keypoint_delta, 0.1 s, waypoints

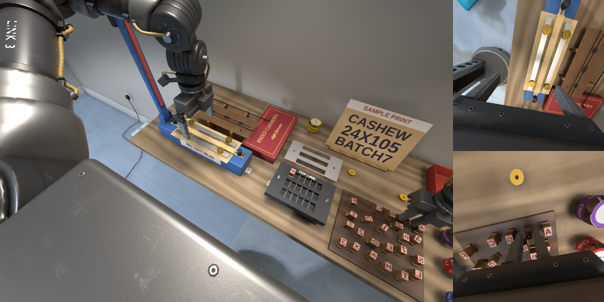R 565 585 177, 0 100 0, 85 0 -53, 22. L -88 414 422, 0 100 0, 53 0 85, 110. Base. Camera 623, 0 80 60, 100 0 0

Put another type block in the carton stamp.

R500512500500500501500500500 L500501500501499499502499499 B500500500
